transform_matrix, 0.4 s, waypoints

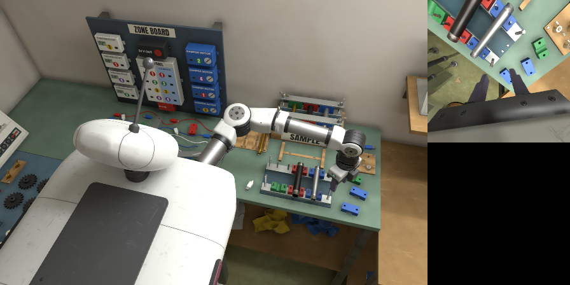R 561 -476 974, 0 0 -100, 82 -57 0, 46. Base. Camera -185 -329 2034, 60 24 -76, 29 -95 -8
matrix: 0.570 0.822 -0.001 0.561 0.822 -0.570 0.004 -0.476 0.003 -0.003 -1.000 0.974; gripper: 0.046
base: 0.000 0.000 0.000

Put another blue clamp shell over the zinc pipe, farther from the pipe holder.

matrix: 0.166 0.986 0.001 0.541 0.986 -0.166 -0.001 -0.537 0.000 0.001 -1.000 0.926
